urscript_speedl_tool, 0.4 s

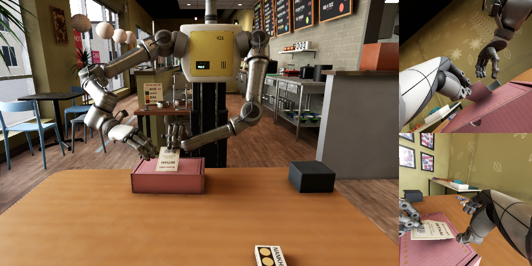R -172 301 788, 62 78 -2, 50 -41 -76, 63, tips 12 12 134, 25 91 135, 7 90 135, -11 92 131. L -106 311 891, -4 47 -88, 3 89 46, 0, tips 17 -42 134, 25 -54 136, 6 -55 135, -11 -51 130. Base. Camera 1193, 0 28 96, 100 0 0

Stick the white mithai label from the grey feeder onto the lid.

speedl(in_tool([0.000, 0.000, 0.000, 0.00, 0.00, 0.00]), a=5) # right
rq_move(101) # right
set_thumb([0.000, 0.000, 0.000]) # right
set_index([0.000, 0.000, 0.000]) # right
set_middle([0.000, 0.000, 0.000]) # right
set_ring([0.000, 0.000, 0.000]) # right
speedl(in_tool([-0.001, 0.066, 0.021, 0.00, 0.00, 0.00]), a=5) # left
rq_move(255) # left
set_thumb([0.000, 0.000, 0.000]) # left
set_index([0.000, 0.000, 0.000]) # left
set_middle([0.000, 0.000, 0.000]) # left
set_ring([0.000, -0.002, 0.002]) # left
set_base([0.000, 0.000, 0.000])
